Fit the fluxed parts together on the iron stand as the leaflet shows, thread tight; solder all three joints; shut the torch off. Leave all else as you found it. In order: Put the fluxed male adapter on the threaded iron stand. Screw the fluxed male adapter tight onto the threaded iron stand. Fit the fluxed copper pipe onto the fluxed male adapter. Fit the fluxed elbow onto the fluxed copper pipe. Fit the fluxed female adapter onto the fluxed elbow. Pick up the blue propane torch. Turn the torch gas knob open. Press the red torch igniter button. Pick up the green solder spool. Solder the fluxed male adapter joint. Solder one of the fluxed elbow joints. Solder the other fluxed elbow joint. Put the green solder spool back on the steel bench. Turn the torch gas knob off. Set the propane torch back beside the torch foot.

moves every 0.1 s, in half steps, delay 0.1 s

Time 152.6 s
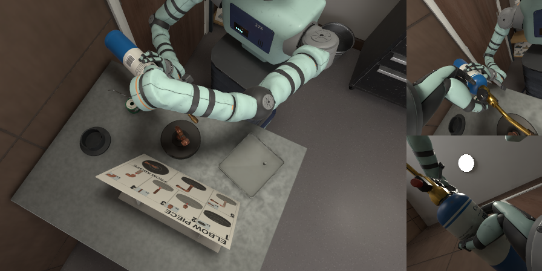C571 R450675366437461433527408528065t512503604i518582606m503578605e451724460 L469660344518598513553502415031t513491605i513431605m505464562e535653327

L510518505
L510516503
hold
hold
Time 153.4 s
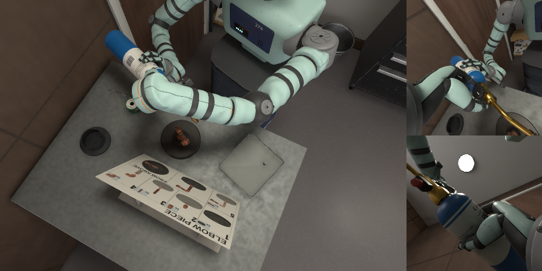C571 R450675366437461433527408528065t513503604i517582606m503578605e451724460 L469665345518598512553501415029t513490605i513433605m505464562e536657325

Lt500496500i500505500
Lt500496500i500505500
Lt500496500i500506500
Lt500495500i500506500
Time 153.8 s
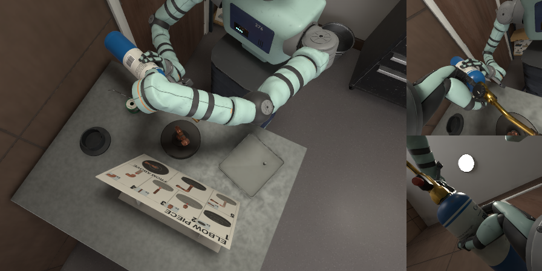C571 R451675366437461433527408528065t514503604i517582606m503578605e451724460 L469665345518598512553501415021t513485605i513439605m505464562e536657325

Lt500495500i500506500
Lt500495500i500501500
Lt500495500
Lt500495499i501508498
Rt502545489m502484498 Lt501490497i502515496m500500498
Lt501484495i503520494m500500497
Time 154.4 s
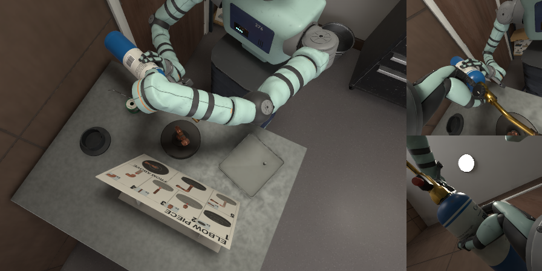C571 R451675366437461433527408528065t514503604i517582606m503578605e451724460 L469665345518598512553501415014t513479605i513442606m505464562e536657325

hold
Lm500500497
hold
Lm500500497
hold
hold
Lm500500498
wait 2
